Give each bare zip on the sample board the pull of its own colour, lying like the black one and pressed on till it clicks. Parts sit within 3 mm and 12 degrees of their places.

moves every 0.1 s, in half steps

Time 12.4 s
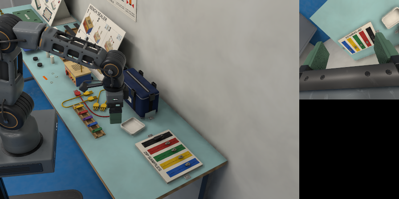C538 R479690478499600500484500599094e397621488

R500500500500500500460
R499512510500498500460
R494530525500496500460
R490552545500492500500
R484572560500486498460
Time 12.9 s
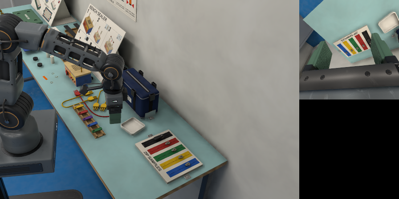C538 R478698485499600500479500598077e397621488

R478586572500482498465
R471592579502480500500
R463592580502478500500
R453588578500476500500
R441584575500476500500
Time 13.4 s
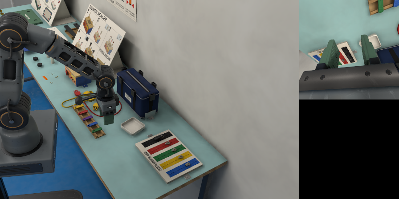C538 R467723506500600499460501591046e400622491

R432580571502478500500
R430578565502480500500
R438576556502484500500
R452568542502490500500
R470554528
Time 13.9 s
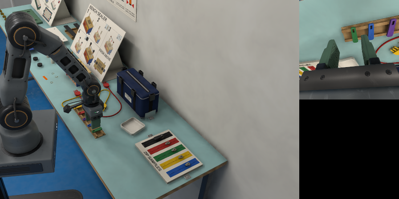C538 R452741520500600499447500585046e406623498

R484532514
R493512505
hold
hold
R502502500500498500483
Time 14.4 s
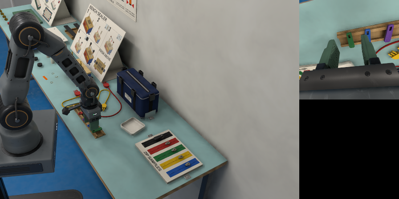C538 R450745522500600500447500585046e408624500

R500510498
R499518496500498500500
R497530495500496500500
R498536498
R500534498
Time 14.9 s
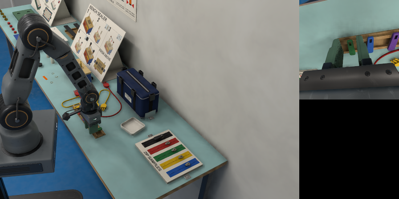C538 R449752521500600500445500583029e414626503

R500526498
R498518500500498498500
R500512500
R500506500500500500500
hold
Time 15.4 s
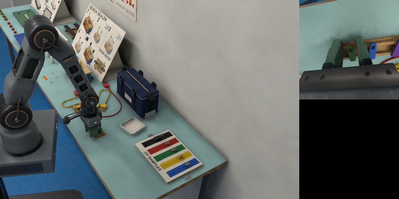C538 R449756521500600500444500583029e418629505

hold
R500500500500500500471
hold
hold
hold
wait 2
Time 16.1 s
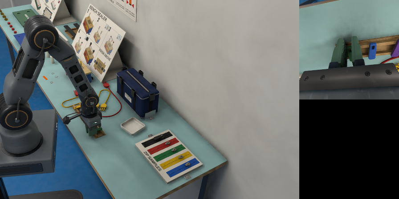C538 R449756521500600500444500583013e418629505

hold
hold
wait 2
R502476498500504500500
R511452495500512500500
R536438489500540500500
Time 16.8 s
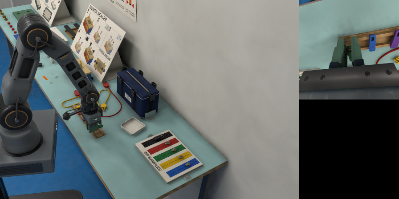C538 R451750520500600500451500587012e414626502

R563438481500568500500
R580448475500586502500
R587464472500592500500
R586476474500594500500
R582482475500596500500
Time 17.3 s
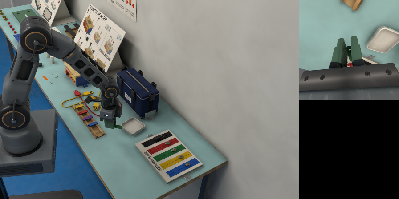C538 R473738513500600500531500595012e416626497

R578486475500596500500
R578488475500596500500
R578490476500594498500
R578494476500594498500
R576498476500596500500
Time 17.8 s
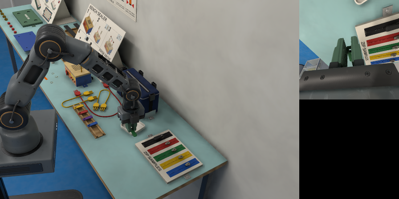C538 R493736507500600500591500542012e428632496

R578500476500596500500
R580502477500594500500
R582506475500594498500
R589512472500596498500
R591520470500594500500
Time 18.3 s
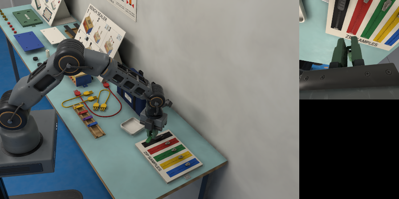C538 R518738500499600500585500447012e442644494

R591532472500586500500
R582542475500574498500
R559544482500544498500
R534538491
R515522496
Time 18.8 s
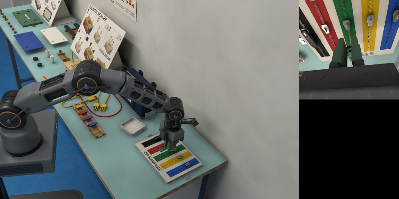C538 R534748495499600500554501416012e456662491

hold
hold
hold
R515506510
R528512520
R531518522
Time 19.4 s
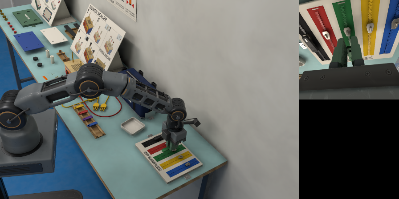C538 R536749496500600500554500416012e458667492

R528516520
R516512512
R509510505
R504508503
R500510500
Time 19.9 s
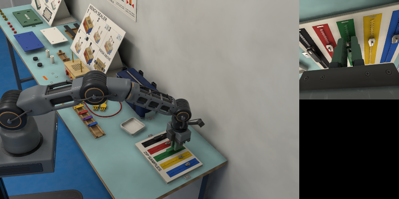C538 R541753500500600500554500416012e461674494

R500510500
R500508500
R500506500
hold
hold
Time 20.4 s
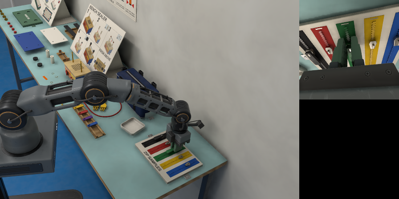C538 R541755500500600500554500416012e462675494

hold
R500506500
R500512500
R500518500
R500522500
R500524500
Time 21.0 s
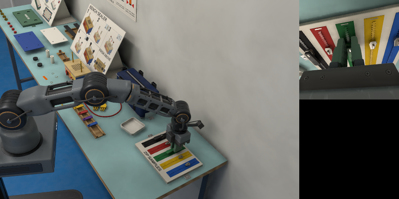C538 R541755500500600500554500416012e462676494

R502520502
R500508502
R500496502
R500492500
hold
hold
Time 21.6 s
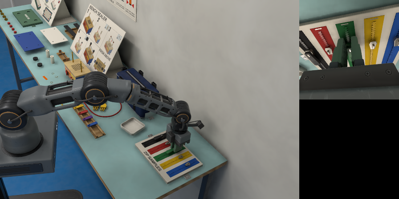C538 R541755500500600500554500416012e462675494

R500496500
R500498500500502500512
hold
hold
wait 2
R500502500
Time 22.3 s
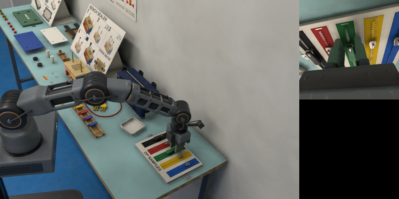C538 R541755500500600500554500416024e462675494

hold
hold
hold
R496478501500496500512
R489454507500490500500
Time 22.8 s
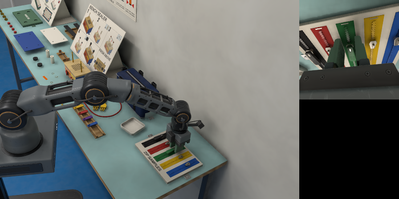C538 R541754500500600500555500416024e461674494

R461442519500474500500
R431446531500452500500
R410454540500434500500
R397466546498422500500
R390478549498412500500
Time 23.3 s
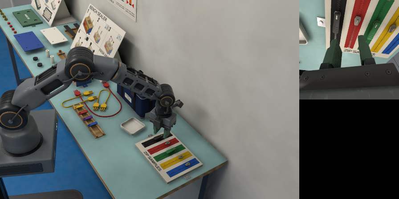C538 R522741508501600500587499451036e448650497

R390484549500408502500
R397488546500408502500
R401490547500406502500
R401494545500406502500
R401496545500406500500
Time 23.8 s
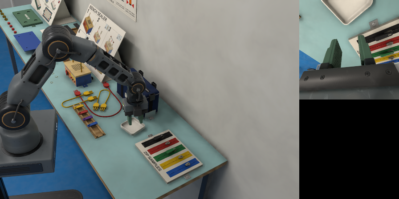C538 R494737521500600500593500536036e430634502

R403498545500406500500
R403500545500408502500
R403504545500408502500
R399506547500406502500
R394508548500406500500
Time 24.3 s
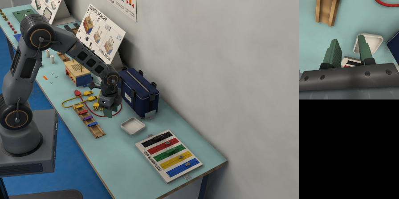C538 R470737532501600500541500591036e414627504

R392512550500408500500
R390518549500412502500
R392524550500418502500
R403532547500432500500
R416540539500446500500
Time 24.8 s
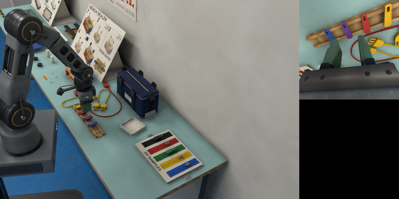C538 R438743546501600500457501590036e404625508

R444540527500468502500
R468536516
R487522508
R495508503
hold
